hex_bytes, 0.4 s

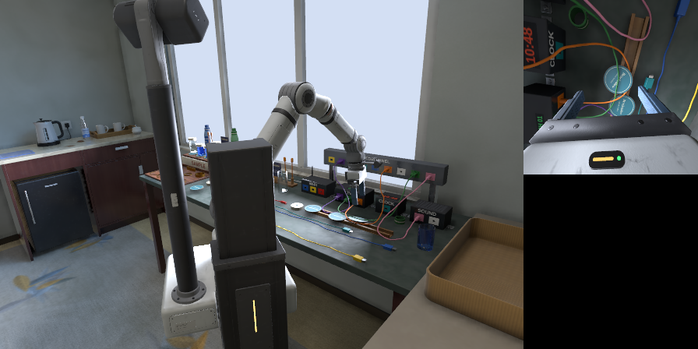R 370 506 1226, 9 99 -5, -52 0 -85, 100. Base. Camera 615, -2 30 95, 100 6 0

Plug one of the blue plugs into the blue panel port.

8328BC9127C07B7B1B16F800800800
